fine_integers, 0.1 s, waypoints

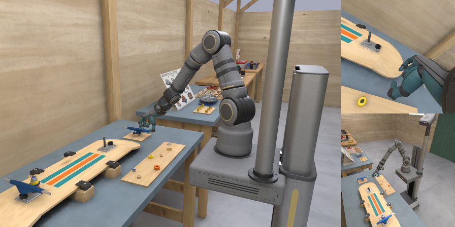R 483 -85 115, 6 24 -97, 97 -25 0, 22, tips 13 16 91, 14 63 91, 5 37 62. Base. Camera -84 948 559, 38 -88 -29, -92 -40 1
48344,-8518,11528,-23491,-18267,-2987,2175,1342,1555,9064,1359,6312,9139,547,3668,6218,0,0,0

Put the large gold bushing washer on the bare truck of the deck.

44847,-11333,9834,-22199,-19528,-2901,2265,1331,1463,9079,1354,6335,9126,544,3668,6229,-16,-1,1
